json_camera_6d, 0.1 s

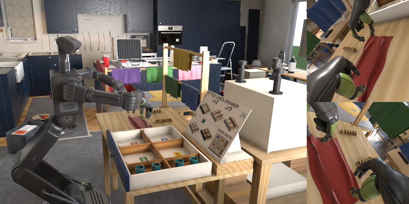R -57 112 1912, 0 96 29, 60 -24 77, 31, tips 15 24 124, 24 70 125, 6 70 125, -10 40 66, -21 39 59. L -170 72 2050, 1 96 27, -96 -7 28, 15, tips 15 -25 124, 16 -67 125, 6 -44 74, -10 -40 66, -22 -39 59. Base. Camera 717, 0 -96 -28
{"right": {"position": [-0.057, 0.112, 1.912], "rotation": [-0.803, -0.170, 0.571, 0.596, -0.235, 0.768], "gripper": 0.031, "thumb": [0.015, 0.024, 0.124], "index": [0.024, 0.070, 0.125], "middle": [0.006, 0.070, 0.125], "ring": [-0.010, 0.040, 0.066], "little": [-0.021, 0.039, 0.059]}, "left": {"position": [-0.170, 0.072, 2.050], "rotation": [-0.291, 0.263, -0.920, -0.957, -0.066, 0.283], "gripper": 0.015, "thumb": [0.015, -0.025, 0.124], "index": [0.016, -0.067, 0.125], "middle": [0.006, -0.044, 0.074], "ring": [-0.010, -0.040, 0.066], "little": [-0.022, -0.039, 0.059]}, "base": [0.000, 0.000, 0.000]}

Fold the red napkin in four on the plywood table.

{"right": {"position": [-0.050, 0.109, 1.923], "rotation": [-0.882, -0.135, 0.451, 0.471, -0.257, 0.844], "gripper": 0.032, "thumb": [0.015, 0.023, 0.125], "index": [0.024, 0.070, 0.125], "middle": [0.006, 0.071, 0.126], "ring": [-0.010, 0.041, 0.066], "little": [-0.021, 0.039, 0.059]}, "left": {"position": [-0.171, 0.076, 2.037], "rotation": [-0.429, 0.246, -0.869, -0.903, -0.106, 0.416], "gripper": 0.017, "thumb": [0.015, -0.024, 0.124], "index": [0.016, -0.070, 0.125], "middle": [0.006, -0.043, 0.075], "ring": [-0.010, -0.040, 0.066], "little": [-0.021, -0.039, 0.058]}, "base": [0.000, 0.000, 0.000]}
